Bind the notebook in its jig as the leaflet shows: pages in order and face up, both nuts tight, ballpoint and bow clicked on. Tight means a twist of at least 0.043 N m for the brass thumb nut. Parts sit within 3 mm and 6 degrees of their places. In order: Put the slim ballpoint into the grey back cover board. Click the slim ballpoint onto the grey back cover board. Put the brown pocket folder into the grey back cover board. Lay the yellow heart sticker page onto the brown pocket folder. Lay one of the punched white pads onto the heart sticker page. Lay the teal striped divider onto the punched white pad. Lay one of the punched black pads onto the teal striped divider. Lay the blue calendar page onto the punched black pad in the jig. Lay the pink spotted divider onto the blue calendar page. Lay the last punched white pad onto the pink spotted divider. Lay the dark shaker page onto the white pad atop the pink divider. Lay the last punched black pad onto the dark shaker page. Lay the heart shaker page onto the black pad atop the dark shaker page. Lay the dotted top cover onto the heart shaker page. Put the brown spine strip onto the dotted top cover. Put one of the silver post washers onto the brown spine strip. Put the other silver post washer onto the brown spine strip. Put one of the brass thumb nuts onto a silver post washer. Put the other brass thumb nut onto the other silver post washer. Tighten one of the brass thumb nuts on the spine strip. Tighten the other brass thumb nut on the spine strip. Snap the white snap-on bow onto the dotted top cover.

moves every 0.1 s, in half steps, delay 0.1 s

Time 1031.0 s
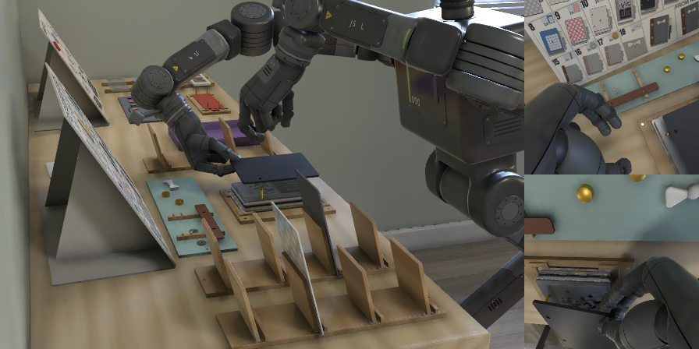C519 R486618602591514461493598518000t515540624i524552625m506553625r490543556l478542551e494564674 L503588558518590541590469529034t515478624i524429625m506429625r490460566l479460559e574549491

R503498501500500500500
hold
R504496491502502503500
R505498482505502504500
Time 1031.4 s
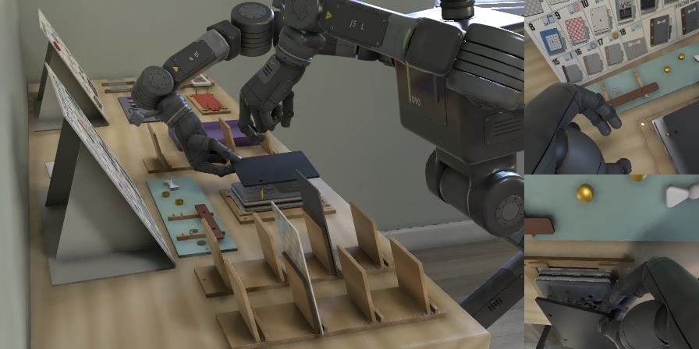C519 R486618601591514461492598518000t515540624i523553625m506552625r490543556l478542551e494564673 L503588558518590541590469529034t515478624i524429625m506429625r490460566l479460559e574549491

R507498481504502502500
R505498490503502501500
hold
hold
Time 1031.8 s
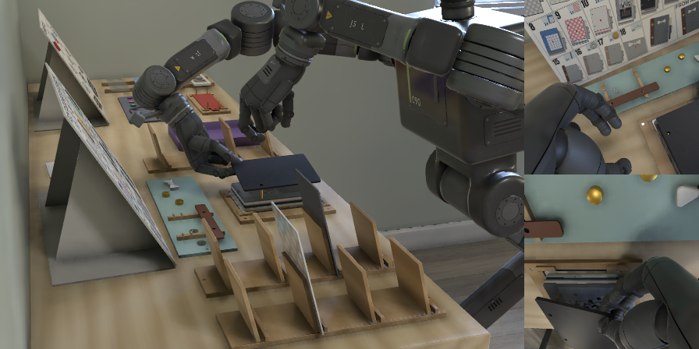C519 R486618598590516460491597521000t515540624i523553625m506552625r490543556l478542551e494563671 L503588558518590541590469529034t515478624i524429625m506429625r490460566l479460559e574549491

hold
R502504503496500500500
R502512503491500501500
R502518503
R501518502e500510496
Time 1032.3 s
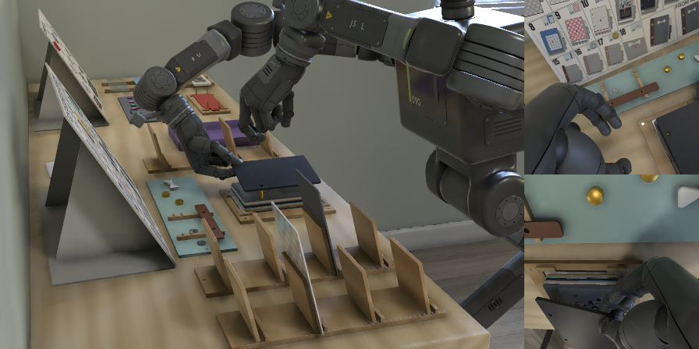C519 R486620598590515460491598517000t515540624i523553625m506552625r490543556l478542551e494565673 L503588558518590541590469529034t515478624i524429625m506429625r490460566l479460559e574549491

R501512502499500498500e500506493
hold
hold
hold
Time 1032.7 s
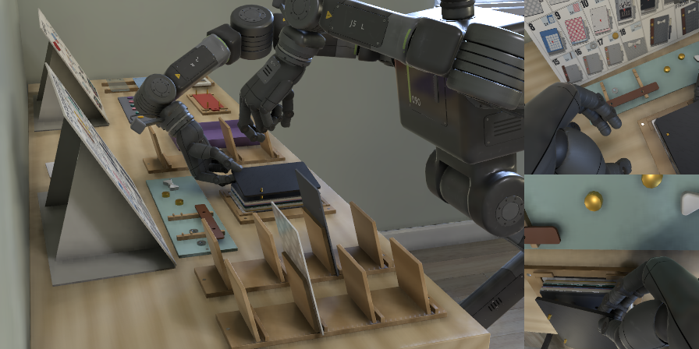C519 R486622599590514459492598517000t515540624i523553625m506552625r490543556l478542551e494565672 L503588558518590541590469529034t515478624i524429625m506429625r490460566l479460559e574549491

hold
R501496502t504529486i497485493m499486492 L509492480499500503500t500498500i500503500m500503500
R501494502t501510497i499495498m499495498 L516486454t500496500i500502500
Rt500499500i501500500m501500500 L527478419497500507500t501484496i499508498m500508497r500499498l500500498
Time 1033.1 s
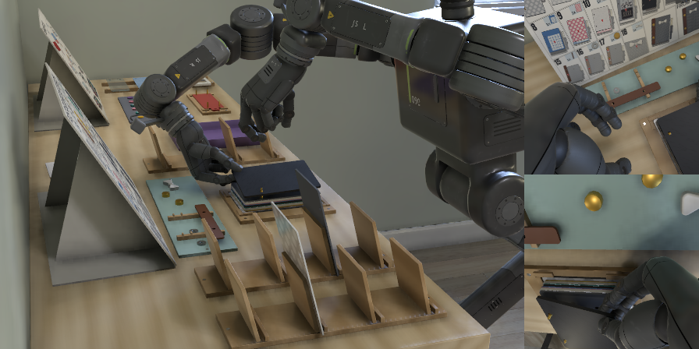C519 R486622598590514459492598517000t514539624i521553625m503552625r490543556l478542551e494565672 L504587554517590541591470529030t515476624i524431625m506431625r490460566l479460559e577550489

R502494503t501499500i501501500m502501500 L535474395496500509500t500498500i500502500m500502500r500499500l500501500
R504494502t501499500i500502500m501502500 L540482377498500511500t501490498i500506499m500506499r500500499l500500499e600528467
R499494503t501499500i500503500m501502500 L541498372498500511500t499506502i501498501m500498501r500500501l500500501
R485492507t500495500i500506500m501507500r500499501l500499501 L541516374496500509500
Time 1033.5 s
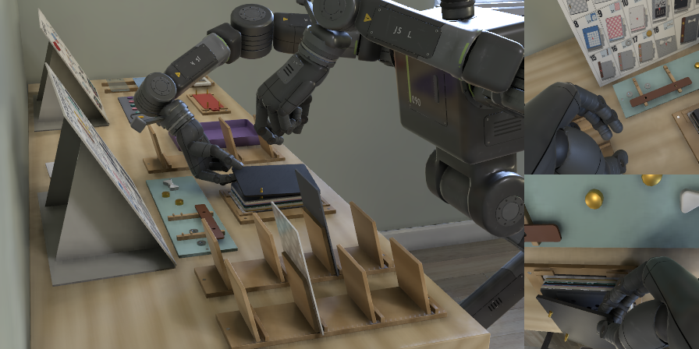C519 R486621599590515459492598517004t515537625i522556625m506555626r490543556l478542551e494565672 L511584532511591539593476529016t516467623i524436625m506436624r490460565l479461559e596555483

R470486512t500490500i501511500m500512500r500497503l501497503 L537530384496500509500i500497501r500500501
R467460512498500504500r500498506l500499504 L527528409497500507500
R477432505495498510500t500494500i501506500l500499503 L521520437497500507500
R496416490488498526500r500500503l500500505 L512508471
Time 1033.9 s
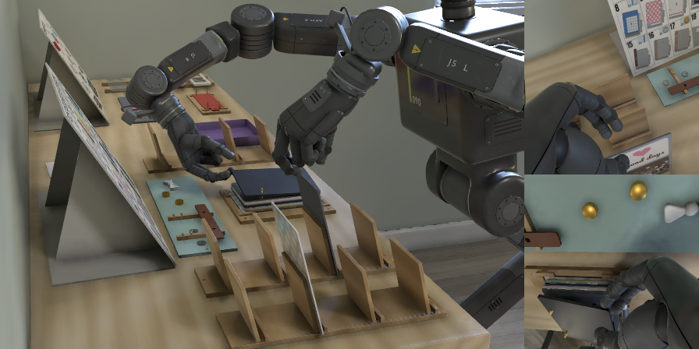C519 R481614600590516459489598515025t515527625i523566625m506567626r490540561l478540554e494562672 L516589512506592538594482530025t515473624i524433626m506433625r490460566l478461559e610563481

R515422476483496544500r500500502e516418540 L506502491498500501500
R528428466478496554500r500500502l501500504e522414550
R534434464478494559500r500500502
R534436464477496560500r500500502 L501498502
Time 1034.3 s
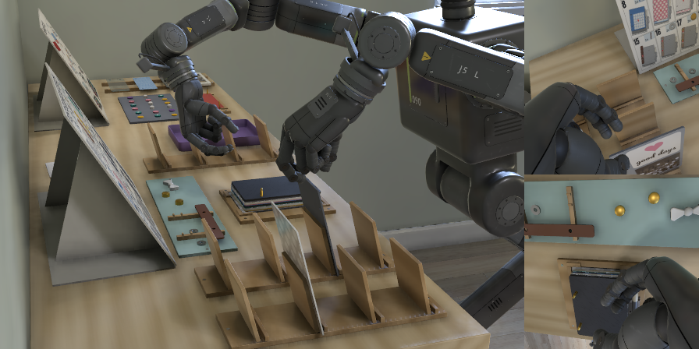C519 R484601594582540459457590503026t515526625i523567625m506567626r490540564l479539559e498547680 L517590511506593537594482530025t515473624i524433626m506433625r490460566l478461559e611563481

R536436463477496560500r500500502
R534438464477496560500
R534440464477494560500
R534440464477494560500e541430516
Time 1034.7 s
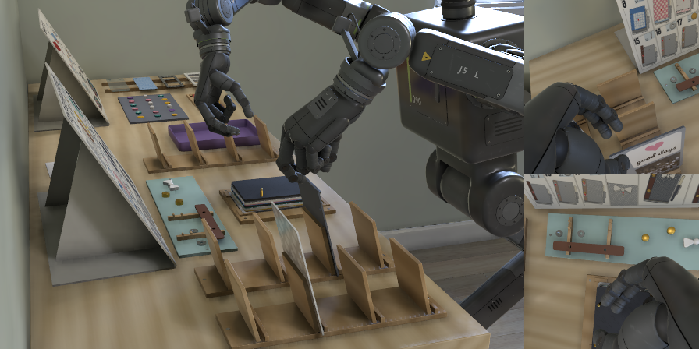C519 R490590586562563453425565488026t515526625i523567625m506567626r490540566l479539560e504534687 L517590511506593537594482530025t515473624i524433626m506433625r490460566l478461559e611563481

R535444466477496557500e546426509
R530452473481496548500e542436502
R523464480485498536500e532454498
R512480490491498520500e519474497
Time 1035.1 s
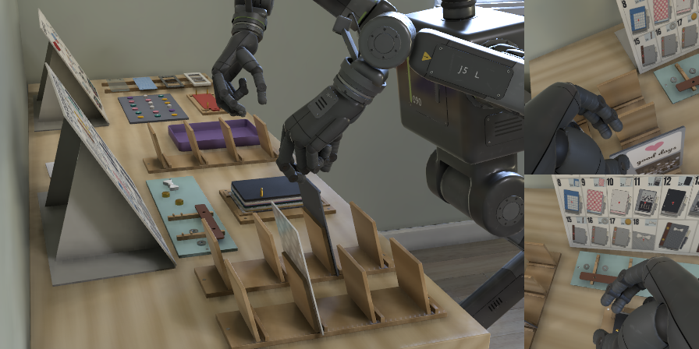C519 R495582580540574446409535479026t515526625i523567625m506567626r490540566l479539560e512522688 L517590511506593537594482530025t515473624i524433626m506433625r490460566l478461559e611563481

R505492497e508490497
Re502498499
hold
hold
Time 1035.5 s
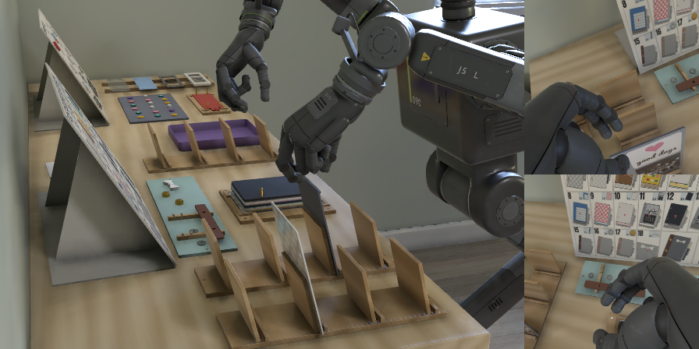C519 R495581579538574445408531478026t515526625i523567625m506567626r490540566l479539560e513521688 L517590511506593537594482530025t515473624i524433626m506433625r490460566l478461559e611563481

hold
L504508507t500497500i500503500m500502500
L505520511t500495500i500506500m500504500
L506532517t500495500m500504500
L506536520t500495500i500506500m500504500
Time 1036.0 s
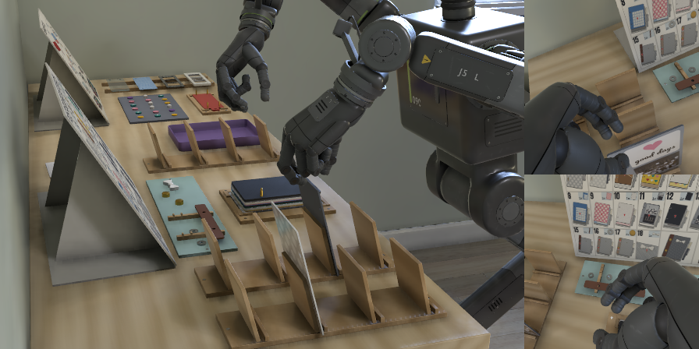C519 R495581579538574445408532478026t515526625i523567625m506567626r490540566l479539560e513521688 L517593512505593537594482530019t515470624i524437626m506436625r490460566l478461559e612564481

L505534518t500496500i500506500m500504500
L505526516t500496500i500506500m500504500
L504514510t500496500i500506500m500504500
Lt500495500i500506499m500504500
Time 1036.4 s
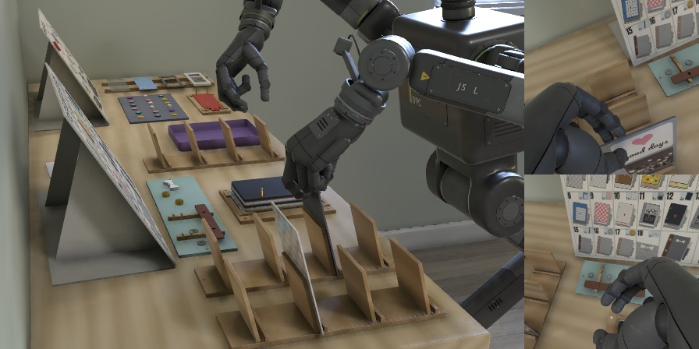C519 R495581579538574445408532478026t515526625i523567625m506567626r490540566l479539560e513521688 L518599515506593537594482530008t515465624i524444626m506441625r490460566l478461559e613566481

Lt500495500m500504500
Lt500495500i500503500m500505500
Lt500501500i500501500m500505500
L502494503t500499499i499502499m500502500
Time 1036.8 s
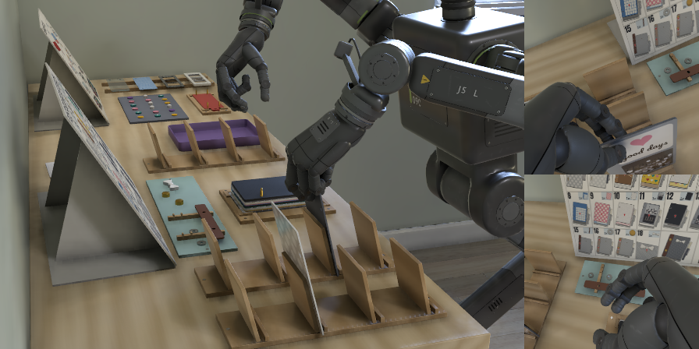C519 R495581579538574445408532478026t515526625i523567625m506567626r490540566l479539560e513521688 L518600515506593537594482530000t515461625i525447626m506446625r490460566l478461559e613566481

L502474506t502482494i497508497m500505497r500500499l500500499
L499452517t504467485i496514494m499511493r500500497l501500497e487482499
L492436555t506459477i495520490m498516489e464472499
L485440595t505462478i495521489m498517489r500500497l501499497e442462506
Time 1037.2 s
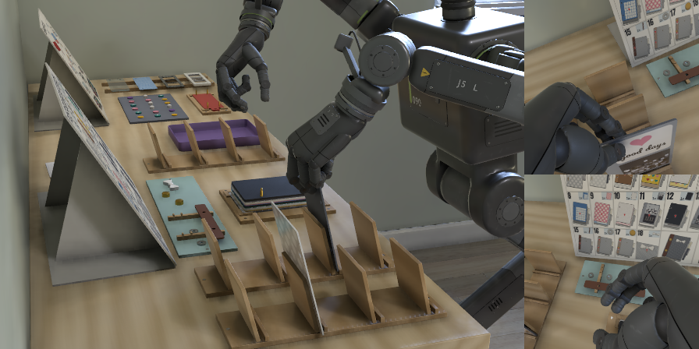C519 R495581579538574445408532478026t515526625i523567625m506567626r490540566l479539560e514520688 L518594517505593537594482530000t515459624i524448626m507447625r490460564l479461557e610563481

L473460624r500500497e417460508
L463482635501500497500t506462478r500500497l500500498e399454517
L453496634504500491500r500500497l500500498e382452528
L448498626506500484500
